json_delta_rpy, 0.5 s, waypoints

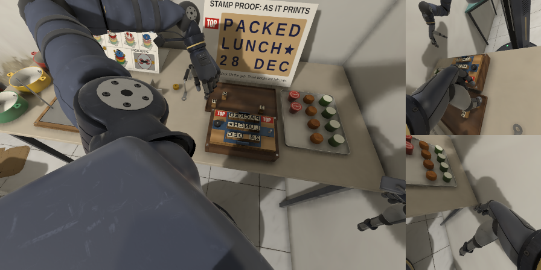R 458 -146 110, 0 0 -100, 100 0 0, 96, tips 15 -12 123, 21 106 124, 4 106 125, -13 107 122, -28 104 102. L 324 409 115, 0 -1 -100, 4 100 -1, 20, tips 15 -22 124, 15 -71 126, 7 -43 74, -10 -40 66, -21 -40 59. Base. Head 56 60. Camera 87 56 547, 28 41 -87, 83 -56 0

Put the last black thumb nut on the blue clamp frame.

{"right": {"position": {"x": 0.3, "y": -0.2, "z": 0.0}}, "left": {"position": {"x": 19.4, "y": 130.5, "z": -0.1}, "rotation": {"roll": -0.1, "pitch": 0.0, "yaw": 47.8}, "thumb": {"thumb_x": -0.2, "thumb_y": 0.0, "thumb_z": 0.0}, "index": {"index_x": -0.1, "index_y": 0.4, "index_z": 0.0}, "middle": {"middle_x": 0.0, "middle_y": -0.1, "middle_z": 0.2}, "ring": {"ring_x": 0.0, "ring_y": -0.1, "ring_z": -0.3}, "little": {"little_x": -0.1, "little_y": 0.8, "little_z": 0.6}}, "base": {"forward": -0.1, "left": 0.0, "turn_left": 0.0}, "head": {"pan": -0.1, "tilt": 0.0}}
